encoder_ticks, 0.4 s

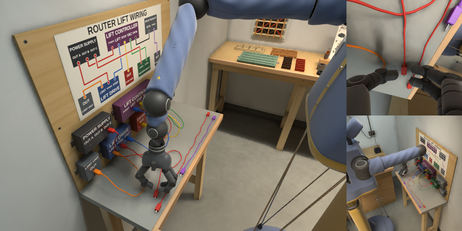R joints 90 -1 -126 95 -43 -2 -9, 615 220 33, -4 20 -98, -97 -23 -1, 24, tips 0 -24 159, 15 22 160, -15 23 160. Torso joints 868. Base. Camera 332 683 768, 33 -74 -58, -91 -41 0
3076,2039,617,3133,1561,2028,1949,24,0,-24,159,15,22,160,-15,23,160,868,0,0,2048

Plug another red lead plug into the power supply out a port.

3064,2038,611,3124,1568,2024,1936,24,0,-25,158,15,22,160,-15,22,160,868,0,0,2048
